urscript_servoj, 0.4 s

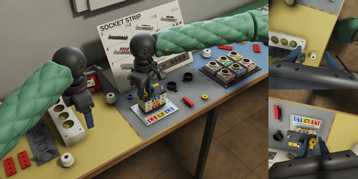R joints 114 26 -104 99 -70 85 40, 756 4 105, 0 -1 -100, -48 88 -1, 33. L joints 113 52 -95 109 107 -97 -26, 714 247 157, 0 0 -100, -99 -11 0, 80. Torso joints 457. Camera 148 323 747, 68 -31 -67, -46 -89 -5
servoj([1.9921, 0.4587, -1.8065, 1.7216, -1.2182, 1.4773, 0.7044]) # right
rq_move(178) # right
servoj([1.9732, 0.8992, -1.6648, 1.8948, 1.8709, -1.6963, -0.4566]) # left
rq_move(70) # left
set_torso([0.457])

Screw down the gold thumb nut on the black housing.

servoj([1.9213, 0.4708, -1.7145, 1.7192, -1.2696, 1.5440, -0.2020]) # right
